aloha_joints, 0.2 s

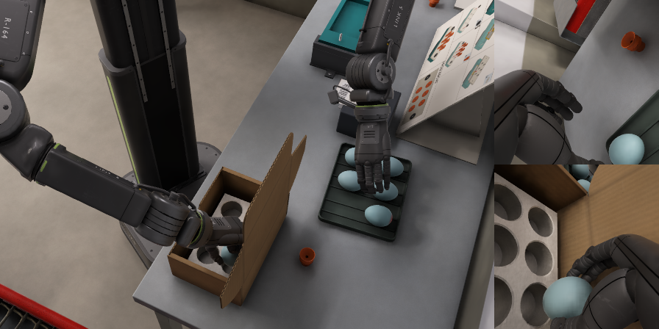R joints 61 44 -90 78 -71 33 101, 551 -165 88, 27 2 -96, 7 100 4, 38, tips 13 13 104, 20 64 105, 5 64 105, -9 35 47, -18 35 43. L joints 79 40 -113 91 31 -26 36, 591 136 133, 32 14 -94, -62 78 -9, 53, tips 12 -6 104, 18 -72 105, 4 -72 106, -10 -72 102, -23 -74 92. Torso joints 903. Base. Camera 922 -400 989, -47 34 -82, 58 81 0
[1.374, 0.696, -1.964, 1.593, 0.541, -0.447, 0.633, 0.66, 0.012, -0.006, 0.104, 0.018, -0.072, 0.105, 0.004, -0.072, 0.106, -0.010, -0.072, 0.102, -0.023, -0.074, 0.092, 1.060, 0.772, -1.572, 1.362, -1.236, 0.580, 1.771, 0.47, 0.013, 0.013, 0.104, 0.020, 0.064, 0.105, 0.005, 0.064, 0.105, -0.009, 0.035, 0.047, -0.018, 0.035, 0.043, 0.903, 0.000, 0.000, 0.000]

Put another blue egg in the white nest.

[1.348, 0.544, -2.056, 1.331, 0.598, -0.343, 0.521, 0.66, 0.012, -0.006, 0.104, 0.017, -0.072, 0.105, 0.004, -0.072, 0.106, -0.010, -0.073, 0.102, -0.023, -0.074, 0.091, 1.061, 0.775, -1.573, 1.367, -1.238, 0.579, 1.774, 0.28, 0.013, 0.026, 0.102, 0.020, 0.058, 0.104, 0.005, 0.059, 0.104, -0.009, 0.036, 0.047, -0.018, 0.035, 0.043, 0.903, 0.000, 0.000, 0.000]
